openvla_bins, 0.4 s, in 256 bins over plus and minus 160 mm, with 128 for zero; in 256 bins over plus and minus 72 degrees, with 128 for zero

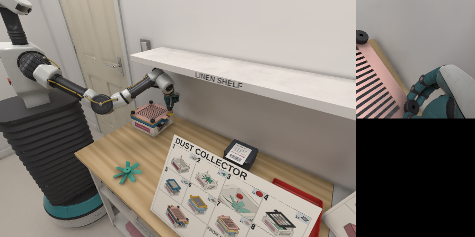R -50 -66 1062, 1 84 54, 22 -53 82, 17, tips 17 31 124, 24 63 125, 6 63 125, -9 40 59, -21 40 53. Base. Camera 647, -1 -83 -55

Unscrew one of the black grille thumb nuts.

128 128 128 129 169 155 79 128 117 130 129 137 129 128 137 129 128 128 129 127 128 130 128 128 128
